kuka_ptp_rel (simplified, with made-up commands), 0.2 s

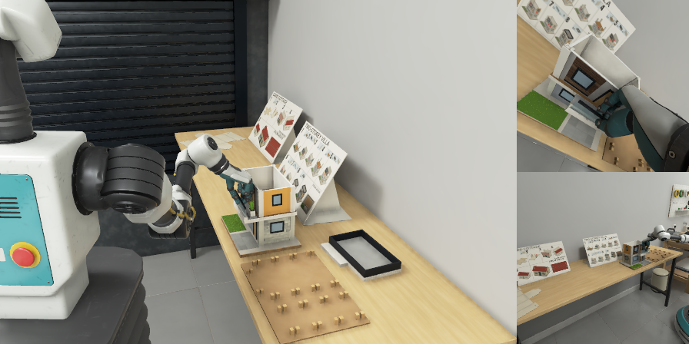R joints 45 -1 59 -38 -90 67, 605 -330 156, -1 -5 -100, 32 -95 5, 0, tips 15 39 124, 24 53 126, 6 53 126, -10 43 56, -22 42 51. Torso joints 444. Base. Camera -679 -411 788, 92 2 -38, 2 -100 0

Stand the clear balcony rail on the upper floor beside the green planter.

GRIP(0.2)
